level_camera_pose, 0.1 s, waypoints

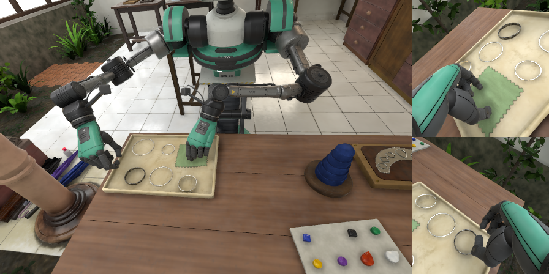R -293 422 349, 33 94 6, 16 1 -99, 5, tips 18 32 107, 18 62 108, 6 44 74, -10 40 66, -22 39 60. L -80 493 425, -16 99 7, 43 1 90, 24, tips 15 -20 125, 15 -74 126, 6 -44 74, -10 -40 66, -21 -39 60. Base. Camera 515, -6 70 71, 100 9 0
R427605337533594506516501401005t500500500i500500500m500500500r500500500l500500500 L480623356484599507543501590024t500500500i500500500m500500500r500500500l500500500 B500500500

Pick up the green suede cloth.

Rt500499500m500499499l501500500 L480624356484598507543501590023t501500500
